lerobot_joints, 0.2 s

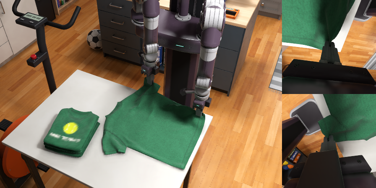R joints -35 48 3 132 -8 -2 -32, 295 -26 896, -1 0 -100, 97 -26 -1, 3. L joints 15 49 13 112 -7 10 83, 368 278 868, -8 0 -100, -100 -2 8, 3. Torso joints 787. Base. Camera 1405 513 1984, -64 -34 -69, -46 89 -1
{"right_j1.pos": -34.6, "right_j2.pos": 47.8, "right_j3.pos": 2.5, "right_j4.pos": 131.9, "right_j5.pos": -7.8, "right_j6.pos": -1.9, "right_j7.pos": -32.4, "right_grip.pos": 4, "left_j1.pos": 15.1, "left_j2.pos": 49.0, "left_j3.pos": 13.3, "left_j4.pos": 112.4, "left_j5.pos": -7.4, "left_j6.pos": 9.8, "left_j7.pos": 83.3, "left_grip.pos": 3, "t1.pos": 787.1, "forward.pos": 0.0, "left.pos": 0.0, "turn_left.pos": 0.0}

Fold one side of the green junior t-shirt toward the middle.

{"right_j1.pos": -33.6, "right_j2.pos": 48.6, "right_j3.pos": -1.9, "right_j4.pos": 133.1, "right_j5.pos": -8.1, "right_j6.pos": 0.8, "right_j7.pos": -34.8, "right_grip.pos": 0, "left_j1.pos": 15.1, "left_j2.pos": 48.9, "left_j3.pos": 12.8, "left_j4.pos": 112.1, "left_j5.pos": -6.9, "left_j6.pos": 10.7, "left_j7.pos": 82.3, "left_grip.pos": 0, "t1.pos": 787.2, "forward.pos": 0.1, "left.pos": -0.1, "turn_left.pos": 0.0}
